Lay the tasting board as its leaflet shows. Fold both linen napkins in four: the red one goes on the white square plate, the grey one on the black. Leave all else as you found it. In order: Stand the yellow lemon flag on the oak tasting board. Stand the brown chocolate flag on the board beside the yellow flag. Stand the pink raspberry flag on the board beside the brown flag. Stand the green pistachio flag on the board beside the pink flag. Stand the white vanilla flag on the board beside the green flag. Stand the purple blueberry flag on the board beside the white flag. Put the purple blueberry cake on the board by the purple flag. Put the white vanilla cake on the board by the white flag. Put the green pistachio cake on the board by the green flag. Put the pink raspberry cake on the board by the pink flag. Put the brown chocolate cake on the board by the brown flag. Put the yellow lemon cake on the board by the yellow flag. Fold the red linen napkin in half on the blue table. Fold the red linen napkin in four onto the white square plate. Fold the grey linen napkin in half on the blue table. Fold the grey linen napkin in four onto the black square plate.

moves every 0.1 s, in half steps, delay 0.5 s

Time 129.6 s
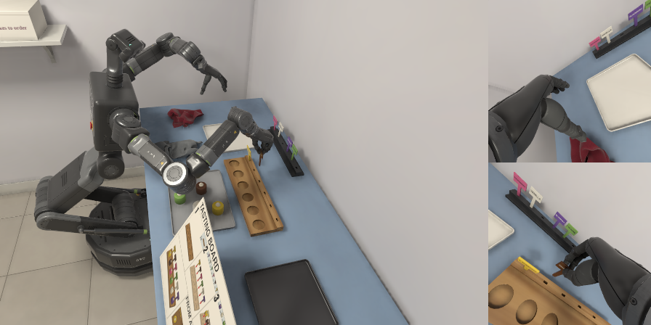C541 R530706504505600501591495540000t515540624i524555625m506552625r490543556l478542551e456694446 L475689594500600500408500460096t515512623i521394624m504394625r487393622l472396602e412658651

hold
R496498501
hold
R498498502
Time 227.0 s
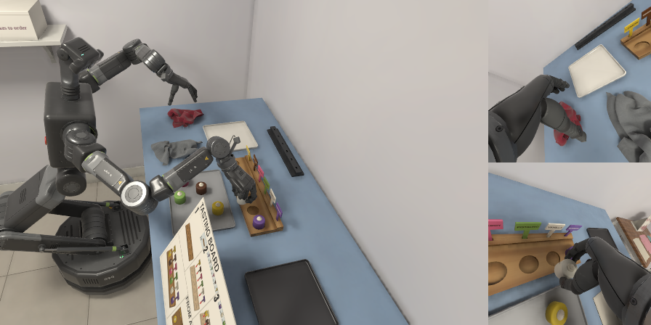C541 R515715448499600500588501453034t515521624i524571625m506570625r490541561l479540555e427696423 L442689566500600500408500460096t515512623i521394624m504394625r487393622l472396602e378658622

R508534501
R506528503
R502514502
hold
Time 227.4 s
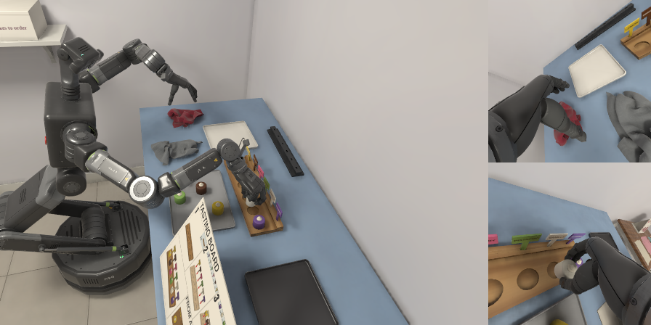C541 R522718448500600500588500453034t514520624i524570625m506570625r490541561l479540555e432696429 L442689566500600500408500460096t515512623i521394624m504394625r487393622l472396602e378658622

hold
hold
R496500502
R496504502
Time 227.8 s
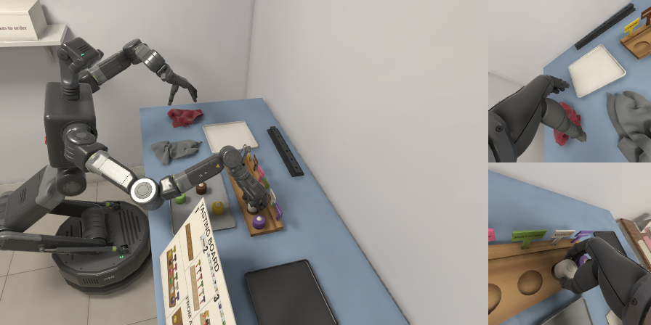C541 R524725448500600500588500453034t514521624i524570626m506570625r490541561l479540555e432699430 L442689566500600500408500460096t515512623i521394624m504394625r487393622l472396602e378658622

R498504502
R498502500
R498502502
R496504502
R496504502
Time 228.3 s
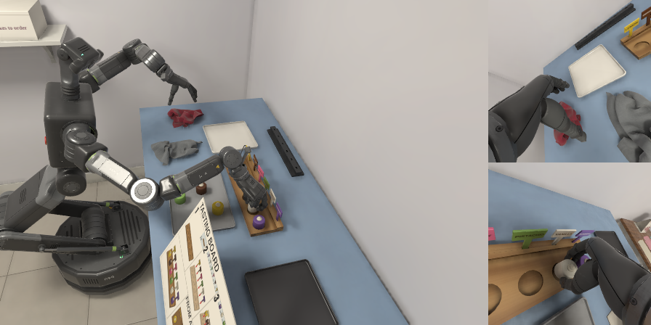C541 R524726448500600500588500453034t514521624i524570626m506570625r490541561l479540555e432699430 L442689566500600500408500460096t515512623i521394624m504394625r487393622l472396602e378658622

R496502501
R498500500
hold
hold
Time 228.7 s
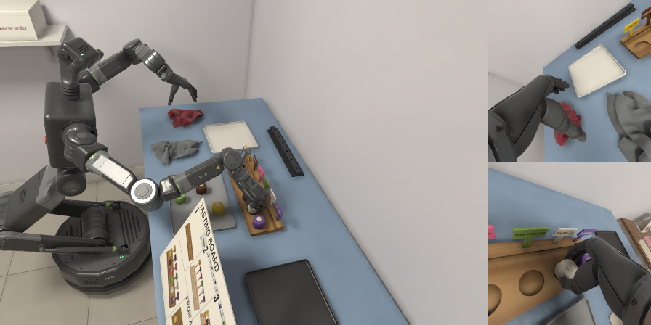C541 R524727448500600500588500453034t514521624i524570626m506570625r490541561l479540555e432700430 L442689566500600500408500460096t515512623i521394624m504394625r487393622l472396602e378658622

hold
Rt500502500i500499500m500498500
Rt500499500i500499500m500499500
Ri500501500m500501500
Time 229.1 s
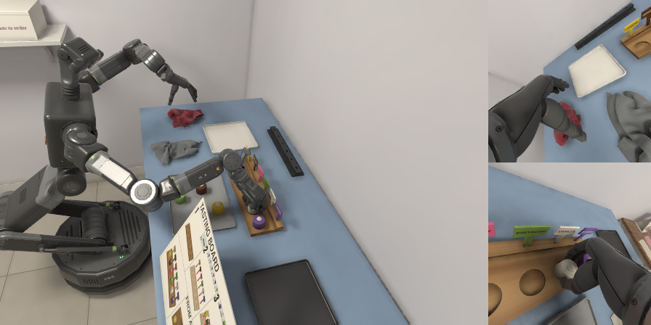C541 R524728448500600500588500453034t514521624i524570626m506570625r490541561l479540555e432700429 L442689566500600500408500460096t515512623i521394624m504394625r487393622l472396602e378658622

Rt500499500i500502500m500502500
Rt500498500i500503500m500503500
Rt500497500i500503500m500503500
Rt500492500i500509500m500509500r500500502l500500502
Rt501493500
Rt501497500r500500502
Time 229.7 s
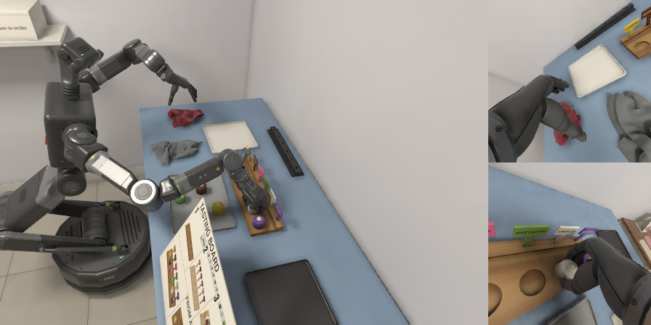C541 R524728448500600500588500453035t514520624i524570626m506570626r490541561l479540555e432700430 L442689566500600500408500460096t515512623i521394624m504394625r487393622l472396602e378658622

Rr500500502l500500502
Rr500500502
Rr500500502
R496486501r500500502l500500501
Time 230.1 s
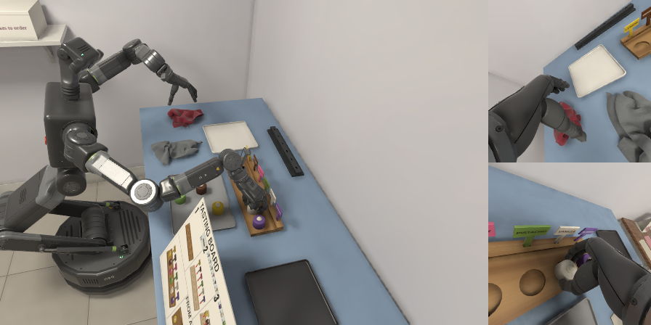C541 R524728448500600500588500453045t514516624i524576626m506576626r490541561l479540555e432700430 L442689566500600500408500460096t515512623i521394624m504394625r487393622l472396602e378658622

R496466501
R496448501l500499501
R494444501l501499501
R494456501
R496476501
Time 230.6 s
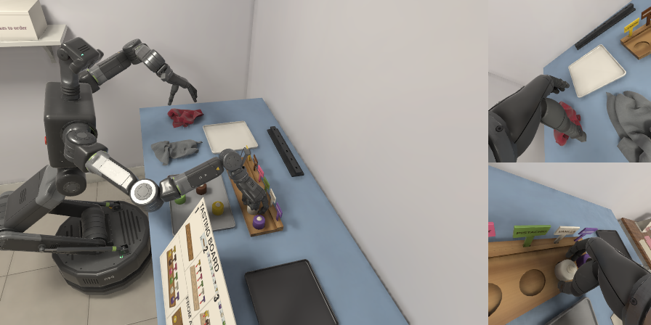C541 R524728448500600500588500453053t515513624i524581626m506581626r490541565l478540558e432700430 L442689566500600500408500460096t515512623i521394624m504394625r487393622l472396602e378658622

R498492500
hold
hold
hold
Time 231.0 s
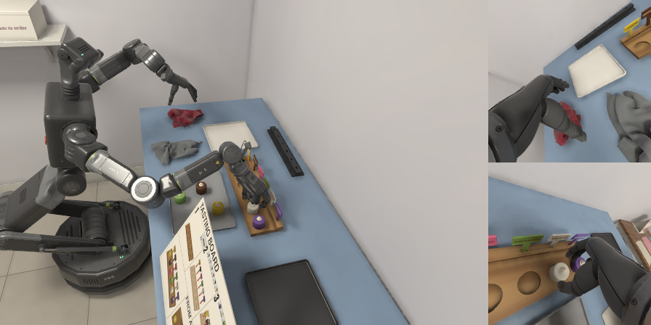C541 R524719448500600500588500453053t515513624i524581626m506581626r490541566l479539559e433698430 L442689566500600500408500460096t515512623i521394624m504394625r487393622l472396602e378658622

R476496503t500498500i500502500m500502500e488498481
R455498508500498500500
R439498508500494500500t500498500i500502500
R431498511500494500500
R423496512500494500500
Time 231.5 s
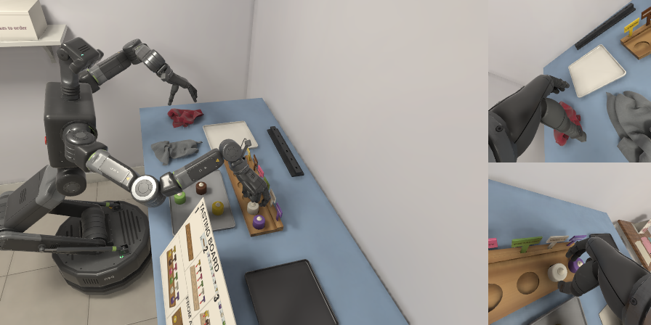C541 R524718448500600500588500453053t515513624i524581626m506581626r490541566l479539560e433697431 L442689566500600500408500460096t515512623i521394624m504394625r487393622l472396602e378658622

R417496515500494502500
R409498514500492502500
R405498514500492502500
R403498514500492502500
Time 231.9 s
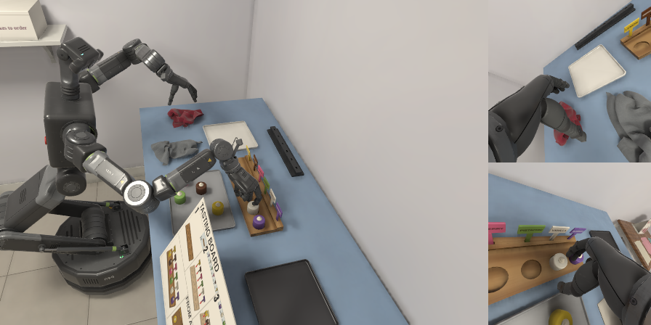C541 R515718449500600500589500455057t515511624i524583626m506583626r490541566l479539560e429697425 L442689566500600500408500460096t515512623i521394624m504394625r487393622l472396602e378658622

R403498516502492502500
R405498516502492502500
R405498514500492502500
R409496514500492502500
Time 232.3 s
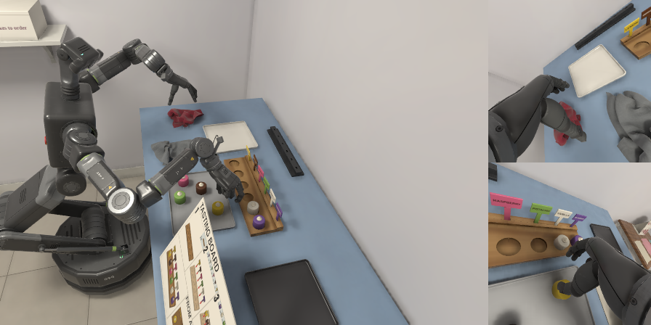C541 R498718452501600499591499459057t515511624i524583626m506583626r490541566l479539560e420697414 L442689566500600500408500460096t515512623i521394624m504394625r487393622l472396602e378658622

R413496513500492500500
R419496512500494500500
R425498512500494502500
R435498510502494502500
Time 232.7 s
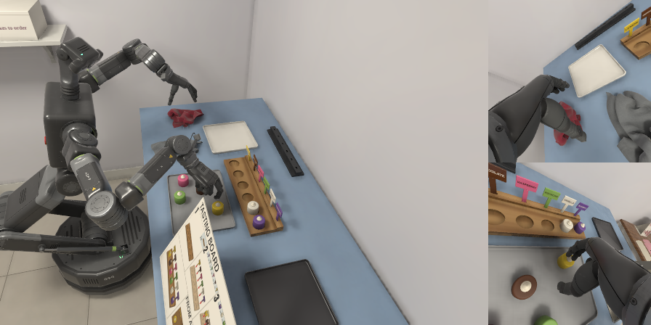C541 R478718455501600500593499464057t515511624i524583626m506583626r490541566l479539560e408692405 L442689566500600500408500460096t515512623i521394624m504394625r487393622l472396602e378658622

R447498509e468486488
R467498506
hold
hold
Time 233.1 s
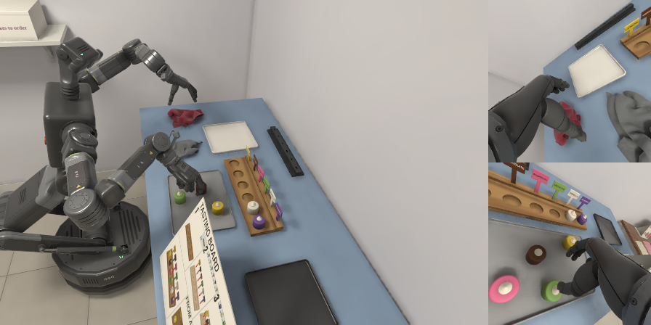C541 R461718457501600499595499468057t515511624i524583626m506583626r490541566l479539560e398685399 L442689566500600500408500460096t515512623i521394624m504394625r487393622l472396602e378658622

hold
hold
hold
R500514500
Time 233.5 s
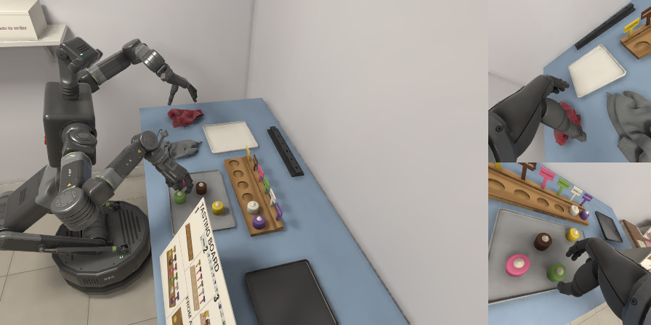C541 R452719458501600500596499470057t515511624i524583626m506583626r490541566l479539560e391681396 L442689566500600500408500460096t515512623i521394624m504394625r487393622l472396602e379658622

R500532500t500501500i500499500
R500534500
R498524500
R498522500
R496524501
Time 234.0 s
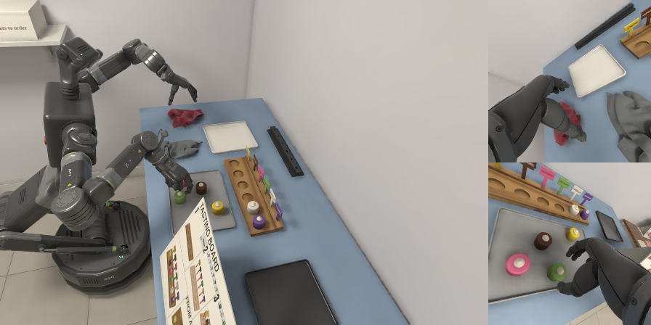C541 R452719458500600500596500470057t515511624i524583626m506583626r490541566l479539560e391681396 L442689566500600500408500460096t515512623i521394624m504394625r487393622l472396602e379658622

R496524501
R498518500
R498510500
hold
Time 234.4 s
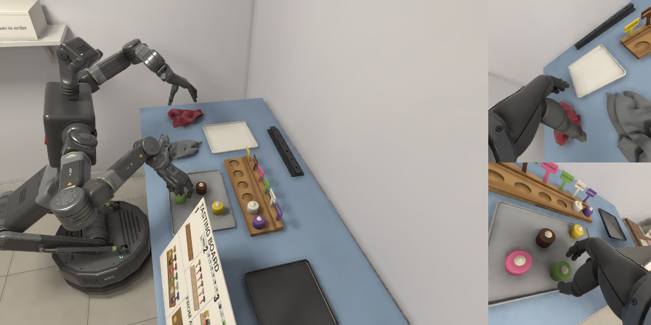C541 R453725458500600500596500470056t515511624i524582626m506583626r490541566l479539560e391681396 L442689566500600500408500460096t515512623i521394624m504394625r487393622l472396602e379658622

hold
Rt500503500i500498500m500497500
Rt500508500i500492500m500491500
Rt500502500i500499500m500499500
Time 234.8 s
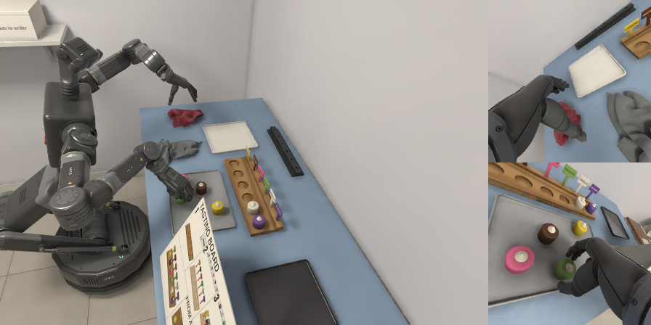C541 R453730458500600500596500471056t515511624i524582626m506583626r490541566l479539560e390680396 L442689566500600500408500460096t515512623i521394624m504394625r487393622l472396602e379658622

Rt500505499i500498499m500498499r500500498l500500498
Rt500503500i500495500m500495500r500499500l500499500
R498498502t500504500i500495500m500495500r500500501l500500501
Rt500503500i500495500m500496500l500500501
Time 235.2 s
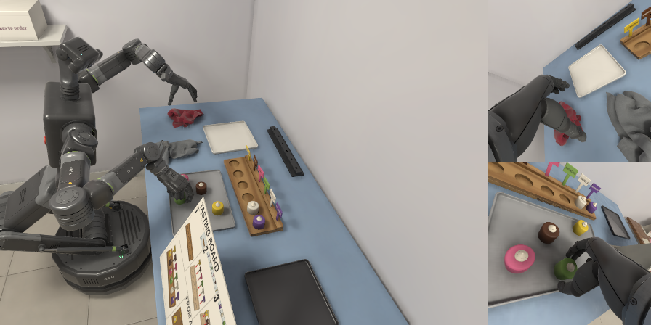C541 R453731458500600500596500470053t515513624i524581626m506581626r490541566l479539560e390680396 L442689566500600500408500460096t515512623i521394624m504394625r487393622l472396602e379658622

Rt500503500i500499500r499500500
Rt500504499i500499499r500500497l500500498
Ri499498499m500498499
Rt500504500r500500497l501500497
Ri500497500r500500497
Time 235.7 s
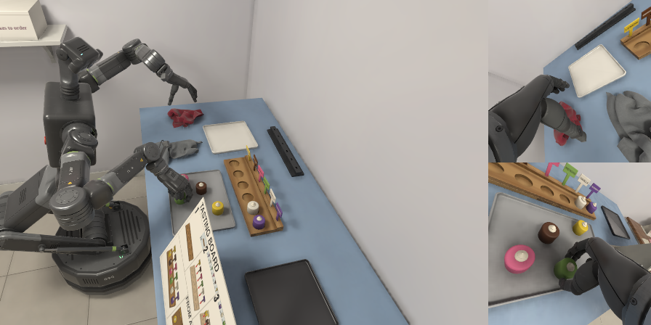C541 R453731458500600500596500470040t515519624i524574626m506574626r490540566l479539559e390680396 L442689566500600500408500460096t515512623i521394624m504394625r487393622l472396602e379658622

Rr500501498l500501498
Rr500501498
hold
hold
hold
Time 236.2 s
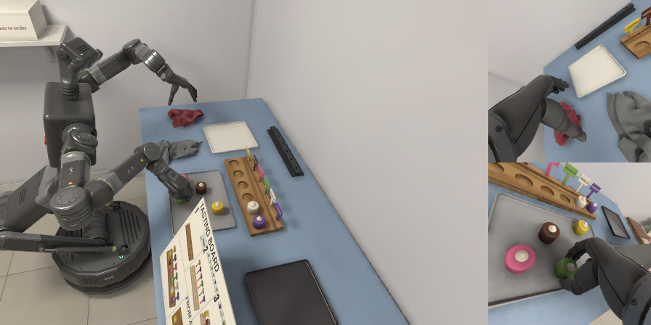C541 R453731458500600500596500470038t515520624i523574625m506573625r490540563l479539557e390680396 L442689566500600500408500460096t515512623i521394624m504394625r487393622l472396602e379658622

R498486500
R498472500
R498460500t501504499m500498500
R496456502
R498454502
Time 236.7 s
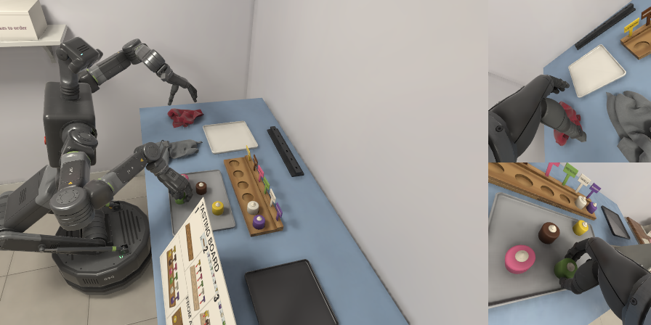C541 R453731458500600500596500470037t515521624i524573625m506573625r490541561l478540555e390680396 L442689566500600500408500460096t515512623i521394624m504394625r487393622l472396602e379658622

R498456502
R498460500
R496466501
R496480501
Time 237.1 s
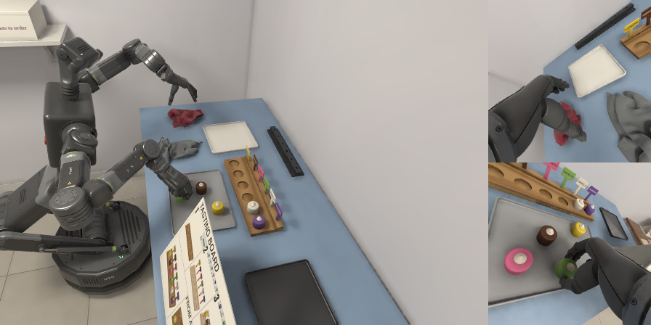C541 R453727458500600500596500470036t515521624i524573625m506572625r490541561l478540555e390680396 L442689566500600500408500460096t515512623i521394624m504394625r487393622l472396602e379658622

hold
R498496502500498500500
hold
hold
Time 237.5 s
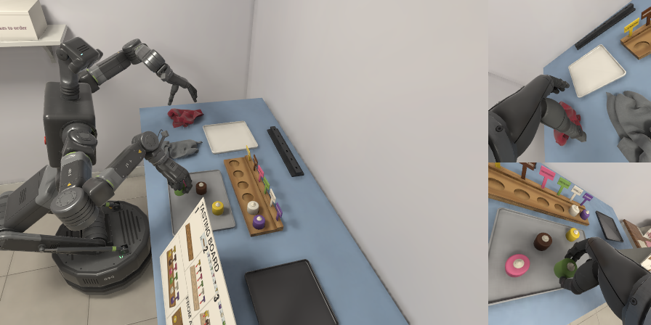C541 R453718458500600500596500470036t516522624i524573625m506572625r490541561l478540555e391681396 L442689566500600500408500460096t515512623i521394624m504394625r487393622l472396602e379658622

R518498502500502500500
R541498505500504500500
R559498506498506500500
R566496508498508500500
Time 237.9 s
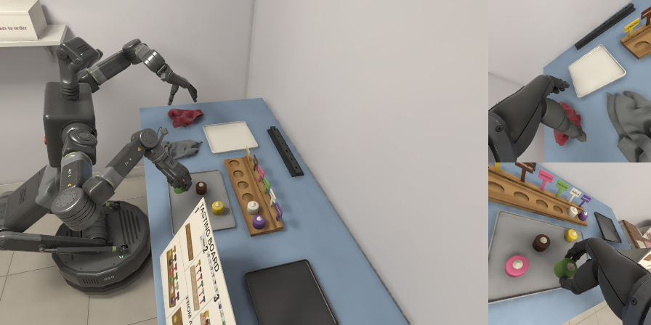C541 R453716458500600500596500471036t516522624i524573625m506572625r490541561l478540555e392681396 L442689566500600500408500460096t515512623i521394624m504394625r487393622l472396602e379658622

R572496509500508498500
R580494510500508498500
R586494509500508498500
R588496511500508498500t499503500i499497500
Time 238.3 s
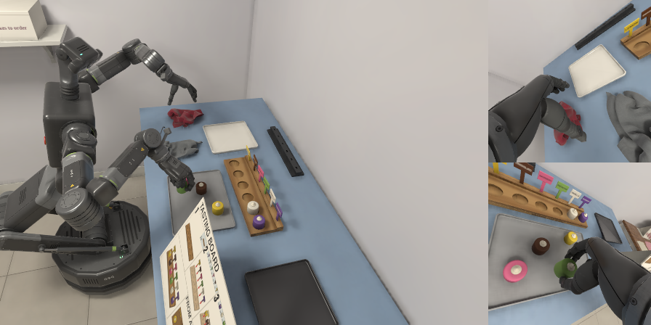C541 R457716458500600501595500470035t516522624i524573625m506572625r490541561l478540555e396683398 L441689566500600500408500460096t515512623i521394624m504394625r487393622l472396602e378658622

R590496511500508498500
R588496511500508498500e558516557
R588494509498508498500e551506554
R584494509498508498500i500498500m500498500e548506556
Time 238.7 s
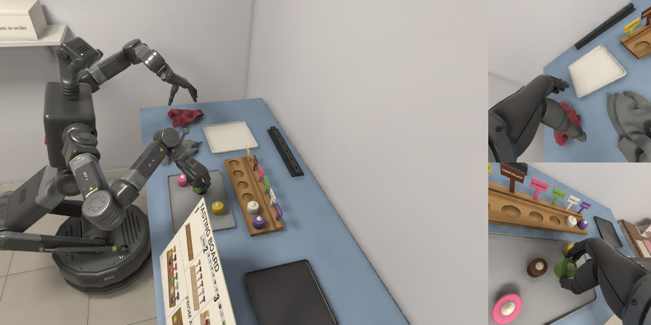C541 R472716460500600500594500465035t516522624i524573625m506572625r490541561l478540555e409691405 L442689566500600500408500460096t515512623i521394624m504394625r487393622l472396602e379658622

R578494508500508498500
R569496507500508498500t501502500i500499500m500499500r500500501
R559494506499506496500r500500502l500500501
R551496506499504496500
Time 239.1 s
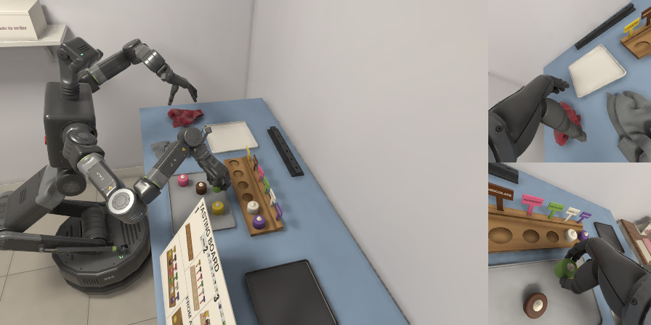C541 R491715462499600500591501460035t515521624i523572625m506572625r490541561l478540555e421697416 L442689566500600500408500460096t515512623i521394624m504394625r487393622l472396602e378658622

R533506504t500502500r500500502l501499502
R518520502500502498500
R510530501t500501500
R510534501
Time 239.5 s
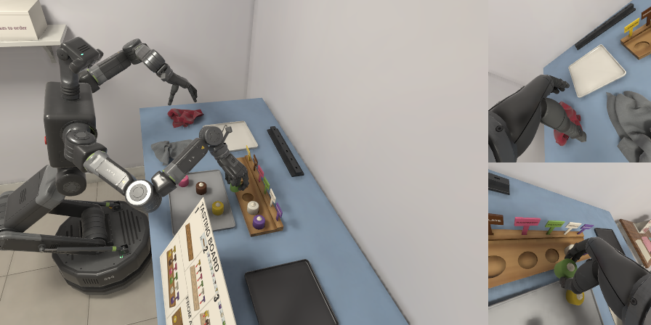C541 R508715463499600500589501454035t515521624i523572626m506571625r490541561l478540555e431698427 L442689566500600500408500460096t515512623i521394624m504394625r487393622l472396602e378658622

R510534503r500500501
R510528503l500500501
R504514501
hold
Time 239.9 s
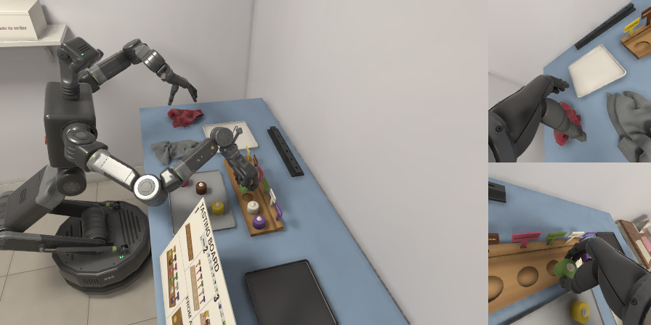C541 R516717464500600500588500453036t515521625i523572626m506571625r490541563l479539557e434698433 L442689566500600500408500460096t515512623i521394624m504394625r487393622l472396602e378658622

hold
hold
hold
R500500500
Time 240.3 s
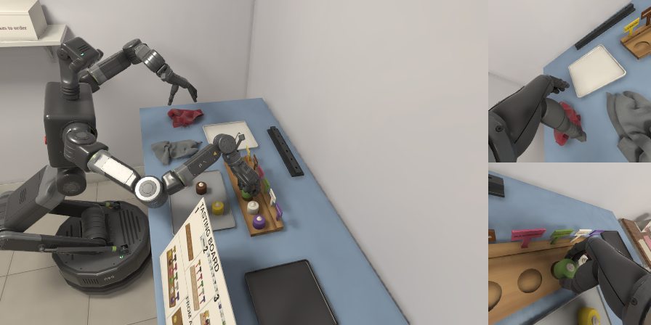C541 R519725464500600500588500452036t515521625i523572626m506571625r490541564l479539558e434701434 L442689566500600500408500460096t515512623i521394624m504394625r487393622l472396602e378658622

R500502500
R498504500
R498504500
R498504500
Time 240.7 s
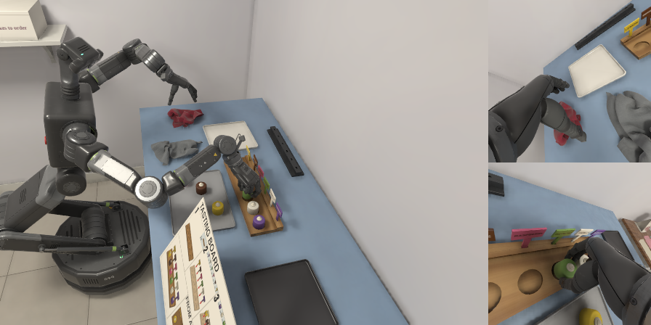C541 R519725464500600500588500452036t515521625i523572626m506571625r490541564l479539558e434701434 L442689566500600500408500460096t515512623i521394624m504394625r487393622l472396602e378658622

R498504500
R496504501
R496502501
hold
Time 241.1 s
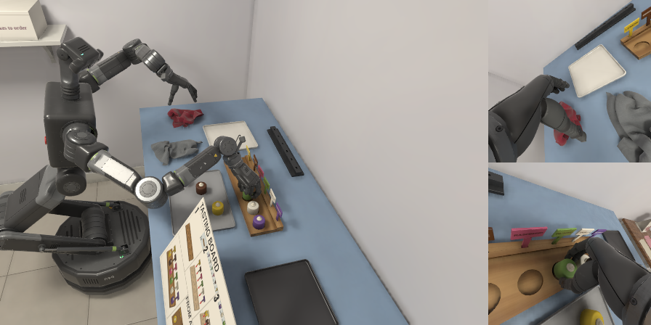C541 R519726464500600500588500452036t515521625i523572626m506571625r490541564l479539558e434702434 L442689566500600500408500460096t515512623i521394624m504394625r487393622l472396602e378658622

hold
R498498502
Rt500501500i500499500
Rt500499500i500501500m500501500
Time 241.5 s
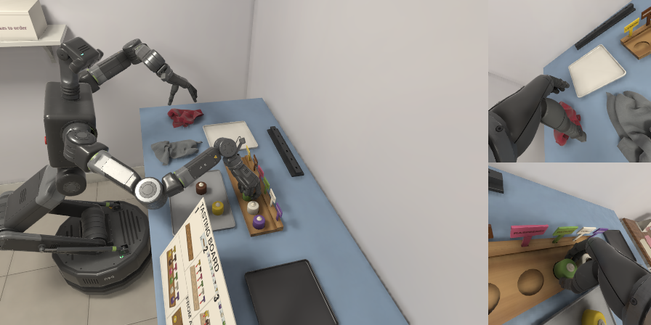C541 R519728464500600500588500452036t515520625i523572626m506571625r490541564l479539558e434702434 L442689566500600500408500460096t515512623i521394624m504394625r487393622l472396602e378658622

Rt500498500i500502500m500502500
Rt500498500i500502500m500503500
Rt500497500i500503500m500503500
Rt500495500i500506500m500505500
R498496500t500494500i500507500m500507500r500500501l500500501
hold
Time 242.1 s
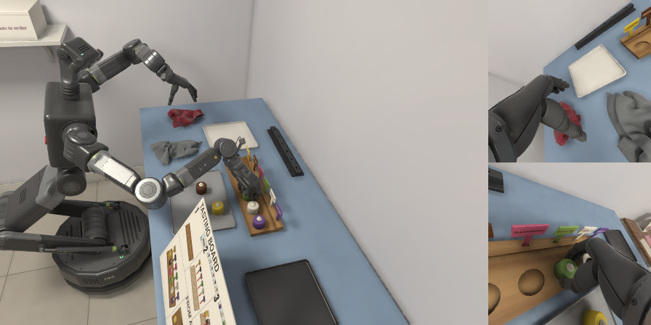C541 R519728464500600500588500452037t515520625i524572626m506572625r490541564l479539558e434703434 L442689566500600500408500460096t515512623i521394624m504394625r487393622l472396602e378658622

hold
hold
Rr500499501
R496494501
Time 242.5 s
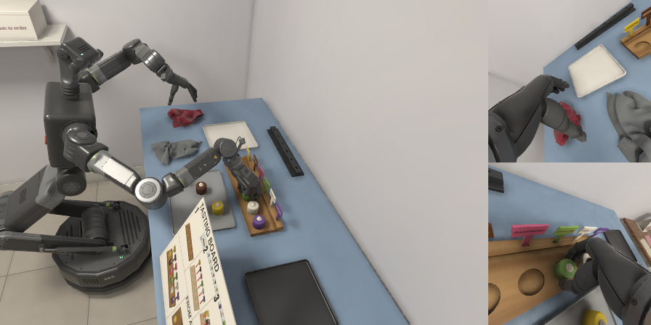C541 R519728464500600500588500452045t515516625i524577626m506576626r490541564l479539558e434703434 L442689566500600500408500460096t515512623i521394624m504394625r487393622l472396602e378658622

R496476501
R496456501
R494446501
R494448501e507476505
R496466501
hold
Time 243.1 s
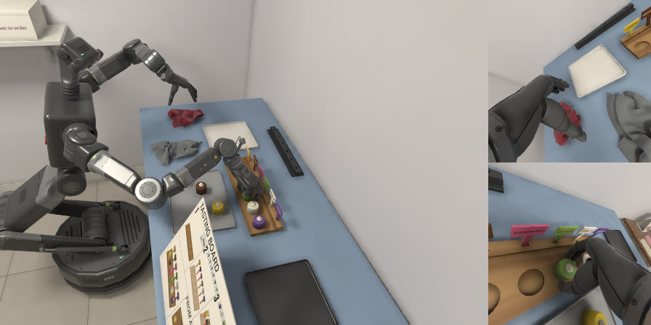C541 R519728464500600500588500452054t515512625i524581626m506581626r491540566l479539559e434702434 L442689566500600500408500460096t515512623i521394624m504394625r487393622l472396602e378658622

hold
hold
R479496507500496500500t500498500i500502500m500502500
R457496514500492500500
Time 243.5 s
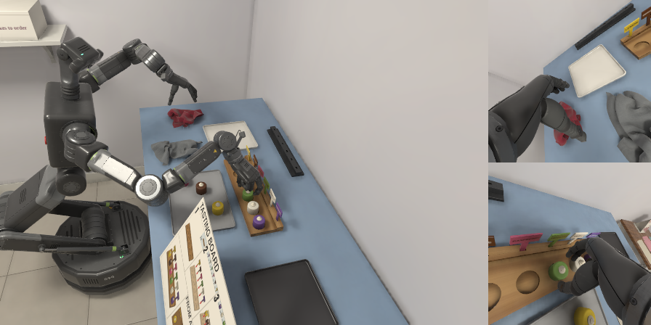C541 R519719464500600500588500453054t515512625i524581626m506581626r490540566l479539559e435699435 L442689566500600500408500460096t515512623i521394624m504394625r487393622l472396602e378658622

R443496515500490500500
R436498516500490500500
R428498519500488500500
R422498522500488500500
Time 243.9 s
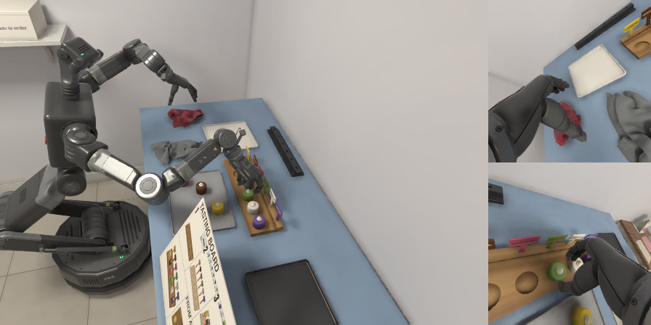C541 R518718464500600500588500453055t515512625i524582626m506581626r490540566l479539559e435698435 L442689566500600500408500460096t515512623i521394624m504394625r487393622l472396602e378658622

R418498523500486502500
R412498523500486502500
R411498526500484502500e471490463
R411498526500484502500
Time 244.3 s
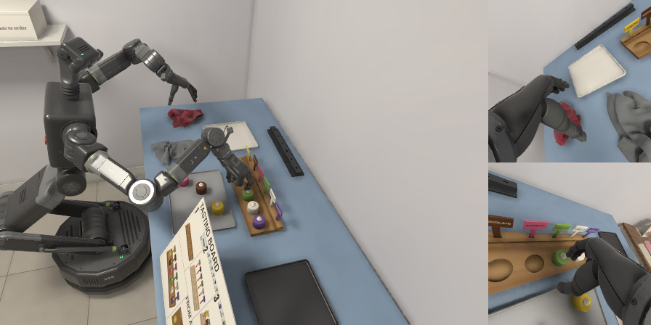C541 R507718467500600500591500459058t515510625i524583626m506583626r490540566l479539559e431699428 L442689566500600500408500460096t515512623i521394624m504394625r487393622l472396602e378658622

R411498526500484502500
R411498526500486502500
R414498523500486502500
R418498523500486500500
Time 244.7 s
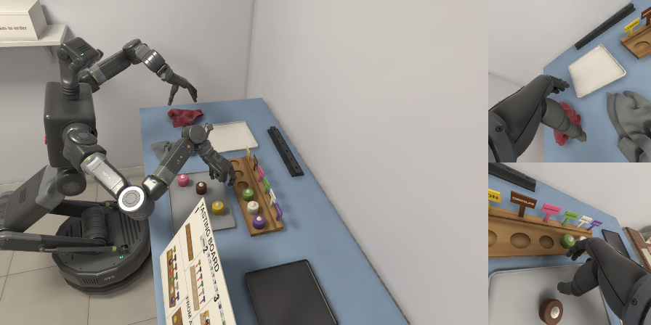C541 R490718472501600500595499468058t515510625i524583626m506583626r490540566l479539559e425700420 L442689566500600500408500460096t515512623i521394624m504394625r487393622l472396602e378658622

R426498522500486500500
R432498521500488502500
R442496518500490502500
R451498514500492502500
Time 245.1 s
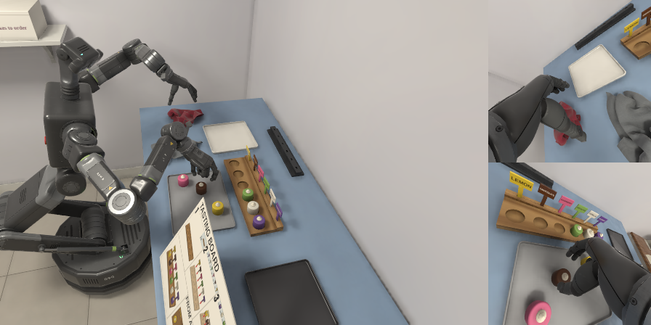C541 R472718477500600500598500478058t515510625i524583626m506583626r490540566l479539559e420698414 L442689566500600500408500460096t515512623i521394624m504394625r487393622l472396602e378658622

R469498508
hold
hold
hold
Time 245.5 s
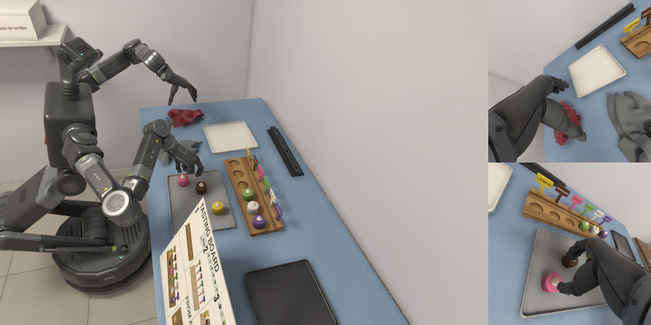C541 R457718481501600500599499487058t515510625i524583626m506583626r490540566l479539559e417697412 L442689566500600500408500460096t515512623i521394624m504394625r487393622l472396602e379658622

hold
R498514498
R498532496t500501500i500499500m500499500
R498534496t500503500m500498500r500500499
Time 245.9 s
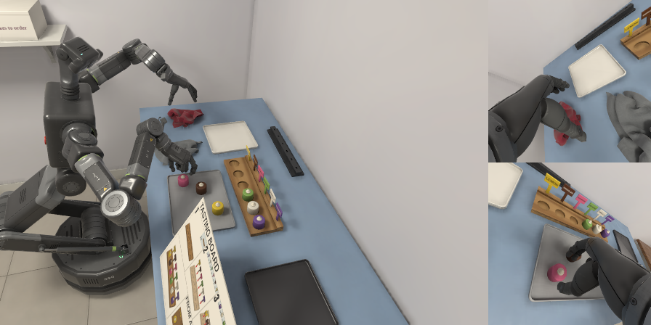C541 R452719482500600500600500490058t515510625i524583626m506583626r490540566l479539559e416696411 L442689566500600500408500460096t515512623i521394624m504394625r487393622l472396602e379658622

R498526498t500501500m500499500r499500500
R498522500t500502499i500498499m500498499r500500499
R496524502t500500499i500500499m500501500r500501500
R496524502t500499500m500501500
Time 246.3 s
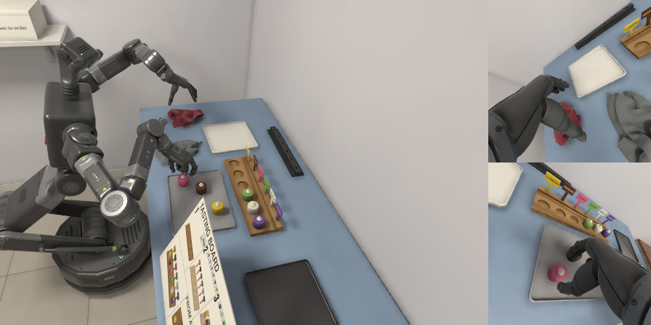C541 R453721482500600500600500490058t515510625i524583626m506583626r490540566l479539559e416696411 L442689566500600500408500460096t515512623i521394624m504394625r487393622l472396602e379658622

R498520500i500501500
R498510500
hold
hold
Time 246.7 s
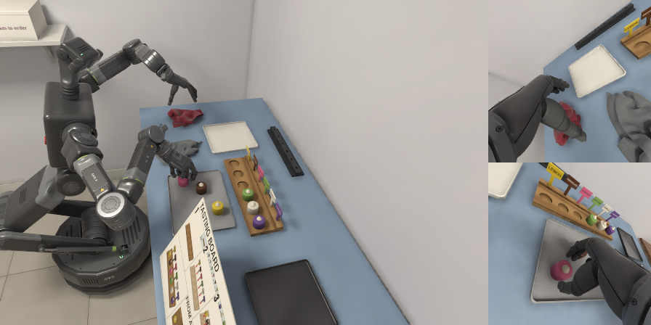C541 R453727481500600500600500490053t515513624i524581625m506581625r490540566l479539559e413697409 L442689566500600500408500460096t515512623i521394624m504394625r487393622l472396602e379658622

Rt500503500i500497501m500497500
Rt500508500i500492501m500492500
Rt500502500i500499500m500499500
R498498500t500505499i500498499m500498499r500500498l500500499
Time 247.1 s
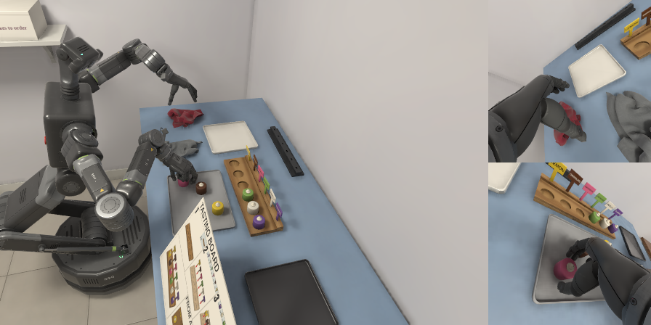C541 R452731482500600500600500490056t515511625i524582625m506582625r490541566l479539559e412697408 L442689566500600500408500460096t515512623i521394624m504394625r487393622l472396602e379658622

Rt500503500i500495500m500496500r500499500l501500500
Rt500504500i500495500m500495500
Rt500504500i500496500m500496500r500500501l500500501
Rm500499500
Rt500504500r500501498l500500498
